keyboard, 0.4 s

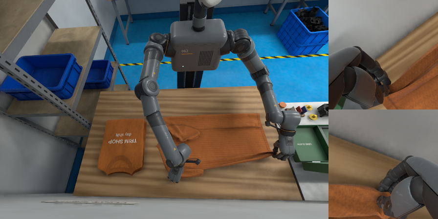R 4 938 81, 4 99 10, -44 10 -89, 0, tips 16 43 120, 25 58 124, 6 58 124, -13 56 121. L 547 887 179, -2 98 -18, 2 18 98, 0, tips 18 -45 120, 25 -58 125, 6 -57 124, -13 -51 121. Base. Camera 957, -7 87 48, 100 8 0

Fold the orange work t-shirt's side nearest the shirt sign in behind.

R> s2 thumb 0 4 -2 index 0 -3 -2 middle 0 -3 -1 ring 0 -3 0
